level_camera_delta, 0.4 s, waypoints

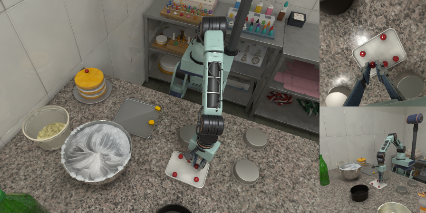R 185 860 423, 0 100 0, -80 0 60, 18. Base. Camera 1784, 3 76 65, 100 -3 0

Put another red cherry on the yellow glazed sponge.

R492480506501500500499 B500500500
